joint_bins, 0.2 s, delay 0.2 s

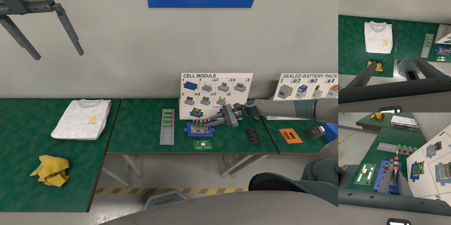R joints 59 70 -103 92 -22 38 -114, 506 -333 856, 19 80 -58, 97 -22 1, 24. L joints 120 38 -102 86 112 -98 47, 637 257 1300, 0 0 -100, 0 -100 0, 128. Torso joints 816. Base. Camera 129 -18 1533, 59 -13 -79, -22 -98 0

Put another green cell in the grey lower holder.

135 136 127 132 124 135 136 49 128 128 128 128 128 128 128 255 128 128 128 128
